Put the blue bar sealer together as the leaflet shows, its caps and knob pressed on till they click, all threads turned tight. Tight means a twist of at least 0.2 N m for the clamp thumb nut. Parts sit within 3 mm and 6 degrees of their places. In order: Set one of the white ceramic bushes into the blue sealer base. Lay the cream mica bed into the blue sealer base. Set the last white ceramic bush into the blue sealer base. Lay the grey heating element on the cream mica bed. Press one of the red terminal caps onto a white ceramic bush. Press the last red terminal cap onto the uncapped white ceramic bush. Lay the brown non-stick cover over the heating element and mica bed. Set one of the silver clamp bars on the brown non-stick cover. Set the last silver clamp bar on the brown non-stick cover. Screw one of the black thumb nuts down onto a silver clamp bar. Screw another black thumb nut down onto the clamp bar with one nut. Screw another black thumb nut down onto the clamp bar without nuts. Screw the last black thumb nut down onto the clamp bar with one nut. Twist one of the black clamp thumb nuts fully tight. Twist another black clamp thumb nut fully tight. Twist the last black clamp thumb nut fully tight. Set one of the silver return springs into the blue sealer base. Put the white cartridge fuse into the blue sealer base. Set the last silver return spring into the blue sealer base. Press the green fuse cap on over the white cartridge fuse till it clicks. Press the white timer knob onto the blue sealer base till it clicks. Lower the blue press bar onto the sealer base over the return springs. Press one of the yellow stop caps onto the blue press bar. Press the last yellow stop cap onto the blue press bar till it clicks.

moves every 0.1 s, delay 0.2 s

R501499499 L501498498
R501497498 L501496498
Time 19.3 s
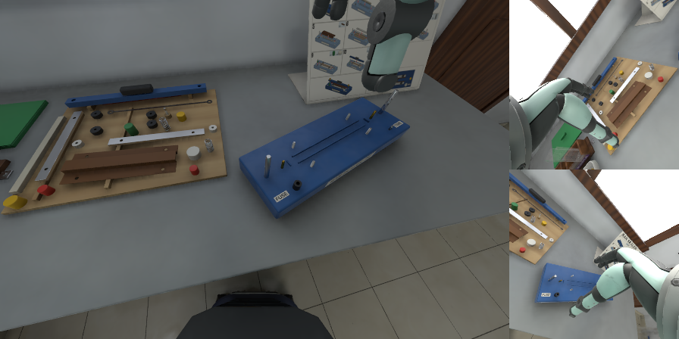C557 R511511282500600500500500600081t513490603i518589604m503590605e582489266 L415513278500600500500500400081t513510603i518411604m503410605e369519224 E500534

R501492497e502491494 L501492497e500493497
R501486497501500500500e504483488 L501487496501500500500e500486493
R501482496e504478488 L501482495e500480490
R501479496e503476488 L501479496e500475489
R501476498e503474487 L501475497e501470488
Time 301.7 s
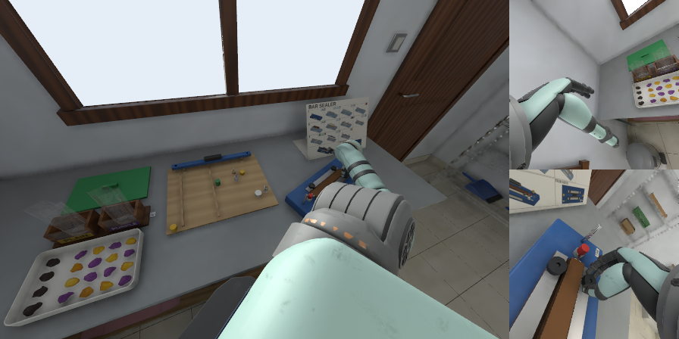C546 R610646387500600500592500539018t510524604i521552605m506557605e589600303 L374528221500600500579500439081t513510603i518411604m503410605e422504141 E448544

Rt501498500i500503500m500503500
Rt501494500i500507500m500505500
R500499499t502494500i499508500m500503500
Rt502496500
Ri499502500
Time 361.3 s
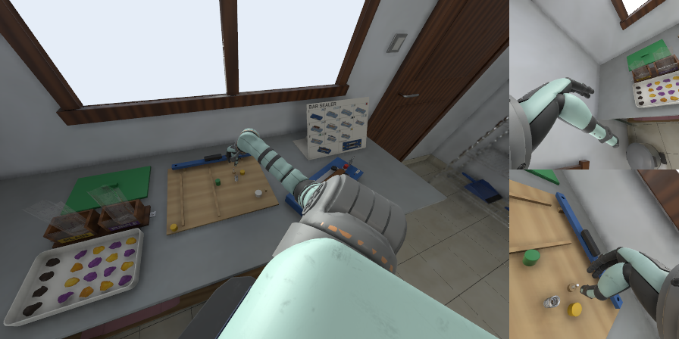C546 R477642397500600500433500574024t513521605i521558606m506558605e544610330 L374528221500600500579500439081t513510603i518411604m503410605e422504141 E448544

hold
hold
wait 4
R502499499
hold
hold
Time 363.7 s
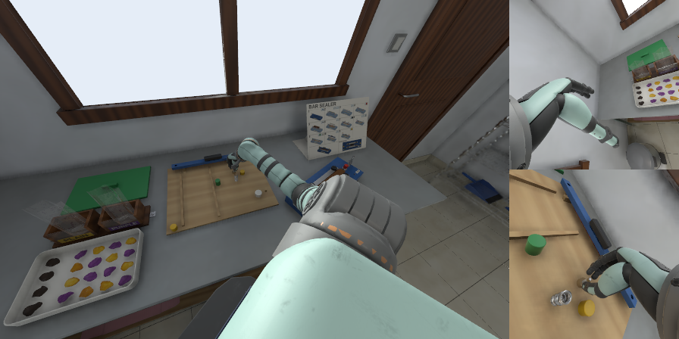C546 R477653398500600500433500574016t513526604i520554605m506555605e543612328 L374528221500600500579500439081t513510603i518411604m503410605e422504141 E448544

hold
Rt500504500i500498500m500496500
Rt500506500i500495500m500494500
hold
Rt500505500i500495500m500494500
Rt500505500i500495500m500494500
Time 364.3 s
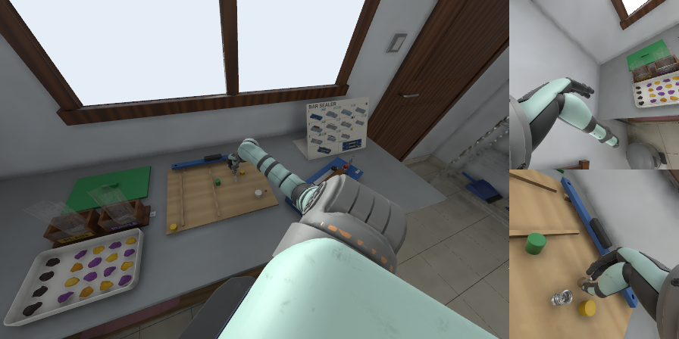C546 R477654398501600500433500574012t513527605i520552605m506551606e543612328 L374528221500600500579500439081t513510603i518411604m503410605e422504141 E448544

Rt500505500i500495500m500494500
Rt500505500i500495500m500494499
Rt500505500i500495500
Rt500503499i500499499m500498499
Rt500503498i500499499
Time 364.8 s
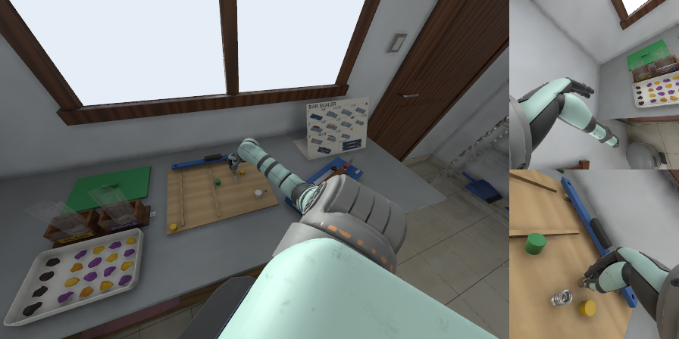C546 R477654398501600500433500574000t513533605i520546606m506544606e543612328 L374528221500600500579500439081t513510603i518411604m503410605e422504141 E448544

hold
R501493499
R501484499i499498499
R503472497
R508463494500501501500
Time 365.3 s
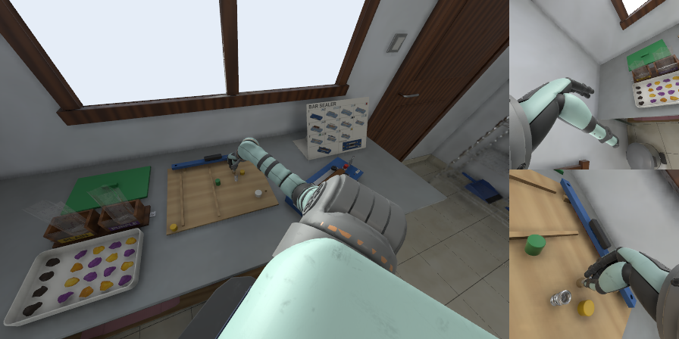C546 R477652398501600500433500574000t513534604i520546605m506543605e543612328 L374528221500600500579500439081t513510603i518411604m503410605e422504141 E448544

R522466487500503500500
R535474480500505500500
R542482475500507500500e536502479
R545489473499507500500e537503474
R545492473499507500500
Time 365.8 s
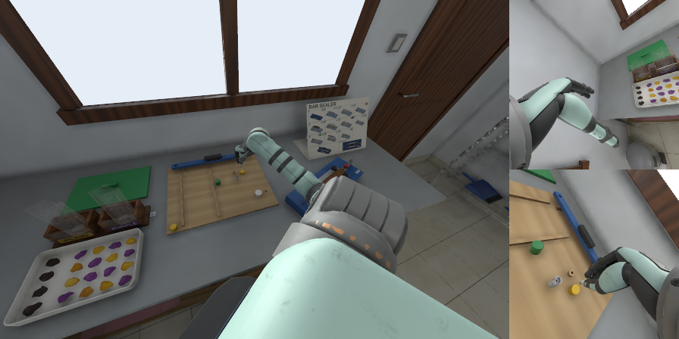C546 R488636391500600501437499578000t513534604i520546605m506543605e554609326 L374528221500600500579500439081t513510603i518411604m503410605e422504141 E448544

R545493472499508499500
R545492472499508499500
R546492472500507500500
R546492472500507500500e531494460
R546492473499508500500e527493459
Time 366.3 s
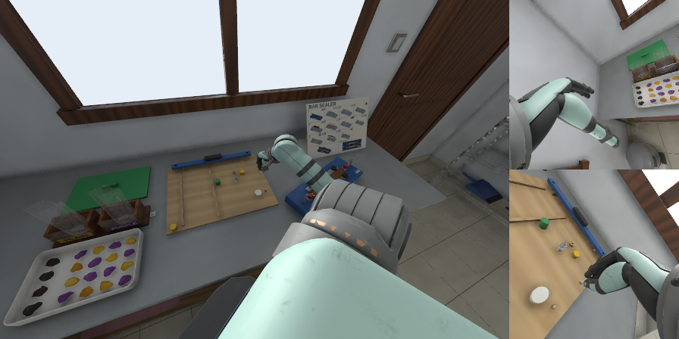C546 R513632376500600501449500586000t513534604i520546605m506543605e575609310 L374528221500600500579500439081t513510603i518411604m503410605e422504142 E448544

R546493473499508500500e526490458
R546493472499507499500e524488455
R546492473499507499500
R546492473500508500500
R546493473500508500500
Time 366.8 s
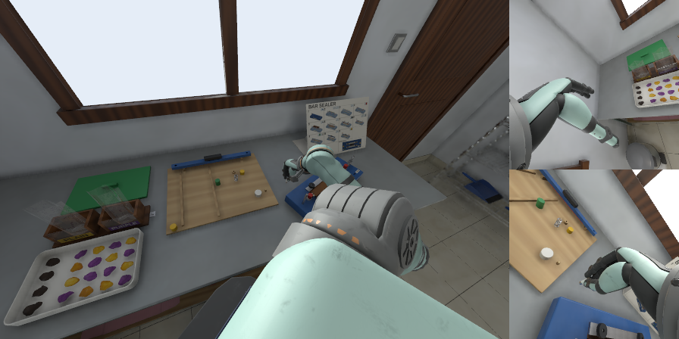C546 R538628362500600500461500592000t513534604i520546605m506543605e590604287 L374528221500600500579500439081t513510603i518411604m503410605e422504142 E448544

R545493473499507499500e508483453
R544499474499507499500
R540508476500507500500
R528520483500505500500
R515528491500503499500
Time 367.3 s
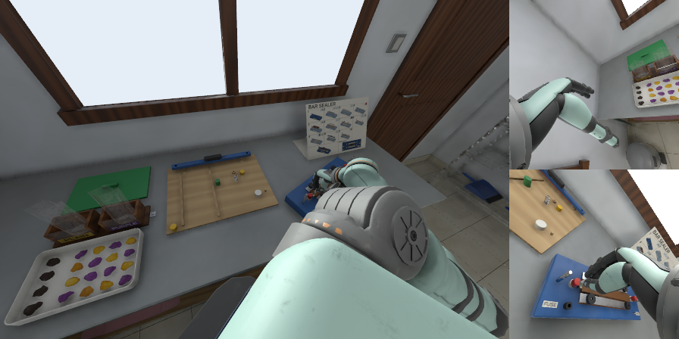C546 R563626347500600500475500597000t513534604i520546605m506543605e595595261 L374528221500600500579500439081t513510603i518411604m503410605e422504142 E448544

R505523497
R501513500e491509498
R500506501
hold
hold
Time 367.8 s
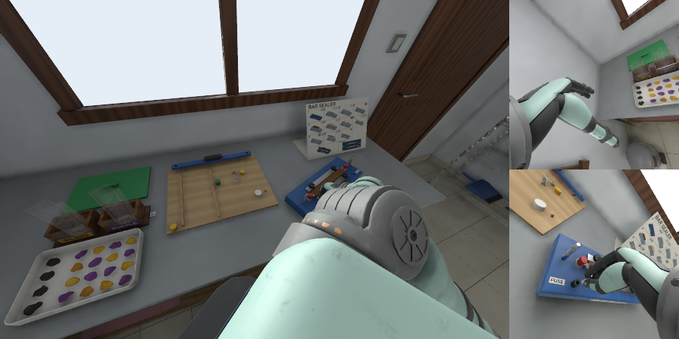C546 R569637344500600500479500598000t513534604i520546605m506543605e589599250 L374528221500600500579500439081t513510603i518411604m503410605e422504142 E448544

hold
hold
R499500501
R498500502
hold
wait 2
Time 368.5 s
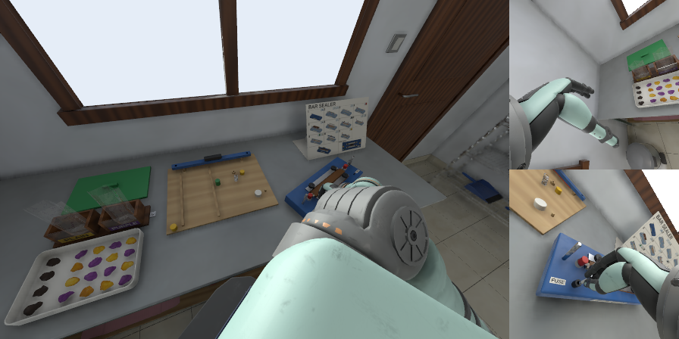C546 R568638344500600500479500598000t513534604i520546605m506543605e588600250 L374528221500600500579500439081t513510603i518411604m503410605e422504142 E448544

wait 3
R500501499502500500500
R500502498504500500500
R499502499504500500500
R499502499503500500500
R500503501502500500500
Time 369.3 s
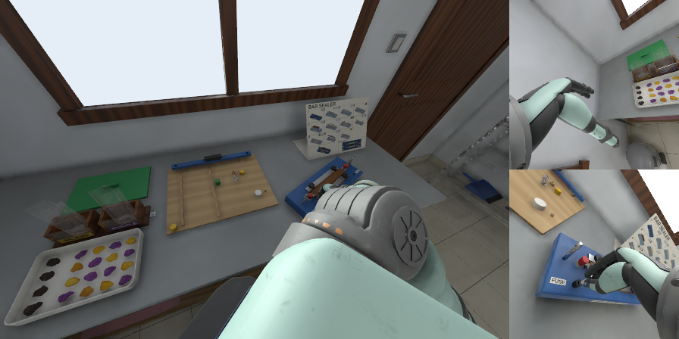C546 R568638343500600504479496598000t513534604i520546605m506543605e586601248 L374528221500600500579500439081t513510603i518411604m503410605e422504142 E448544

R501503503
R501503502
hold
R500500500
hold
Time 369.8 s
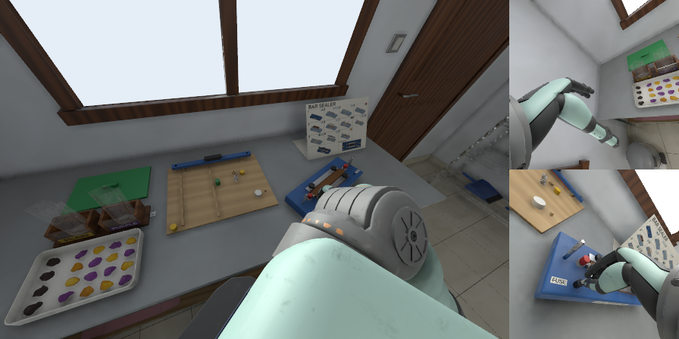C546 R568641344500600507479494597000t513534604i520546605m506543605e584602247 L374528221500600500579500439081t513510603i518411604m503410605e422504142 E448544

hold
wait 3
R500502501
R500505501
R500506500
R499505500
